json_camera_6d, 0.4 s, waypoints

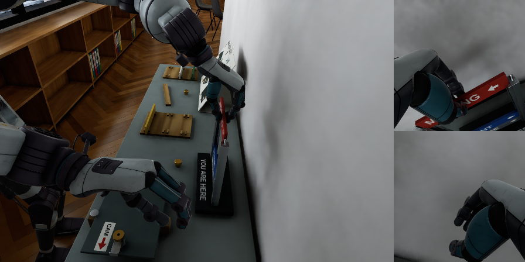R -47 153 448, 58 75 33, 77 -37 -52, 29, tips 21 33 153, 30 83 154, 6 83 155. L 77 -46 716, -3 82 57, -100 -4 0, 3, tips 22 -46 153, 30 -69 155, 5 -70 154. Base. Camera 663, 7 -81 -58
{"right": {"position": [-0.047, 0.153, 0.448], "rotation": [0.264, -0.551, 0.792, 0.773, -0.371, -0.515], "gripper": 0.029, "thumb": [0.021, 0.033, 0.153], "index": [0.030, 0.083, 0.154], "middle": [0.006, 0.083, 0.155]}, "left": {"position": [0.077, -0.046, 0.716], "rotation": [-0.022, 0.568, -0.823, -0.999, -0.039, 0.000], "gripper": 0.003, "thumb": [0.022, -0.046, 0.153], "index": [0.030, -0.069, 0.155], "middle": [0.005, -0.070, 0.154]}, "base": [0.000, 0.000, 0.000]}

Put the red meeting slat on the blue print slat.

{"right": {"position": [-0.047, 0.152, 0.448], "rotation": [0.264, -0.550, 0.792, 0.773, -0.371, -0.515], "gripper": 0.029, "thumb": [0.022, 0.033, 0.153], "index": [0.030, 0.083, 0.154], "middle": [0.006, 0.083, 0.155]}, "left": {"position": [0.070, 0.036, 0.776], "rotation": [-0.022, 0.568, -0.823, -0.999, -0.038, 0.000], "gripper": 0.000, "thumb": [0.023, -0.059, 0.149], "index": [0.029, -0.060, 0.152], "middle": [0.006, -0.065, 0.152]}, "base": [0.000, 0.000, 0.000]}
